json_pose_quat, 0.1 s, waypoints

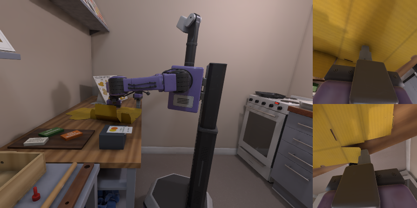R 450 -188 40, 0 -1 -100, 11 -99 1, 0. L 536 57 15, 1 1 -100, -93 -36 -1, 0. Base. Camera -33 971 377, 26 -94 -23, -96 -28 7
{"right": {"position": [0.450, -0.188, 0.040], "rotation": [0.007, 0.999, 0.054, -0.001], "gripper": 0.000}, "left": {"position": [0.536, 0.057, 0.015], "rotation": [0.005, -0.825, 0.565, -0.003], "gripper": 0.000}, "base": [0.000, 0.000, 0.000]}

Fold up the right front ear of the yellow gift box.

{"right": {"position": [0.453, -0.194, 0.034], "rotation": [-0.001, 0.999, 0.054, -0.001]}, "left": {"position": [0.535, 0.057, 0.002], "rotation": [0.000, -0.826, 0.564, 0.001]}}
